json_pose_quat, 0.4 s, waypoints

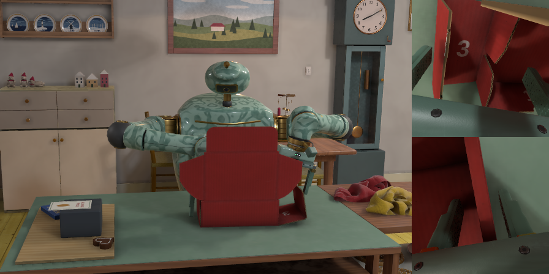R 588 -155 25, 41 -13 -90, -5 -99 12, 44. L 608 111 106, -2 -22 -98, -7 -97 22, 110. Base. Camera 2117 -384 545, -97 16 -18, 16 99 1
{"right": {"position": [0.588, -0.155, 0.025], "rotation": [0.066, 0.975, -0.012, 0.211], "gripper": 0.044}, "left": {"position": [0.608, 0.111, 0.106], "rotation": [0.111, 0.993, -0.035, -0.004], "gripper": 0.110}, "base": [0.000, 0.000, 0.000]}

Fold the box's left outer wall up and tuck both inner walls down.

{"right": {"position": [0.590, -0.157, 0.017], "rotation": [0.067, 0.974, -0.012, 0.217]}, "left": {"position": [0.613, 0.114, 0.044], "rotation": [0.109, 0.993, -0.040, 0.000]}}
